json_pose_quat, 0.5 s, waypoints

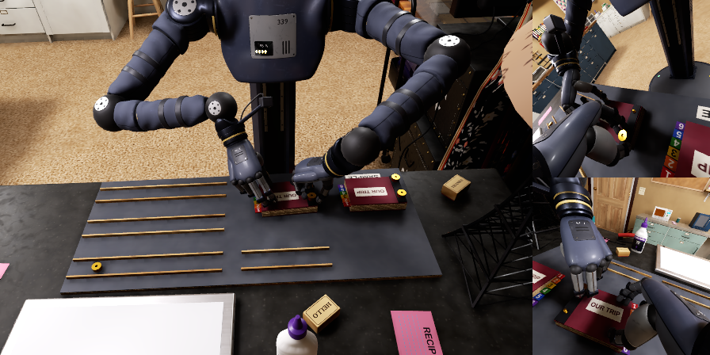R 486 -27 813, 1 42 -91, 100 5 3, 47, tips 15 16 124, 24 78 125, 6 78 125, -10 40 66, -21 39 59. L 507 75 814, 1 1 -100, 59 81 1, 20, tips 14 -30 124, 24 -65 125, 6 -64 124, -10 -43 56, -22 -41 51. Base. Camera 1180 -25 1491, -74 -1 -68, 2 100 -4
{"right": {"position": [0.486, -0.027, 0.813], "rotation": [0.146, -0.671, -0.708, -0.161], "gripper": 0.047, "thumb": [0.015, 0.016, 0.124], "index": [0.024, 0.078, 0.125], "middle": [0.006, 0.078, 0.125], "ring": [-0.010, 0.040, 0.066], "little": [-0.021, 0.039, 0.059]}, "left": {"position": [0.507, 0.075, 0.814], "rotation": [0.002, 0.311, 0.951, 0.007], "gripper": 0.020, "thumb": [0.014, -0.030, 0.124], "index": [0.024, -0.065, 0.125], "middle": [0.006, -0.064, 0.124], "ring": [-0.010, -0.043, 0.056], "little": [-0.022, -0.041, 0.051]}, "base": [0.000, 0.000, 0.000]}

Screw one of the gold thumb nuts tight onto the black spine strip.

{"right": {"position": [0.484, -0.028, 0.802], "rotation": [0.154, -0.675, -0.706, -0.149], "gripper": 0.049, "thumb": [0.015, 0.017, 0.124], "middle": [0.004, 0.081, 0.127]}, "left": {"position": [0.508, 0.074, 0.815], "rotation": [0.002, -0.134, 0.991, 0.004], "thumb": [0.014, -0.029, 0.124], "middle": [0.006, -0.063, 0.124], "ring": [-0.011, -0.043, 0.056], "little": [-0.021, -0.041, 0.052]}}
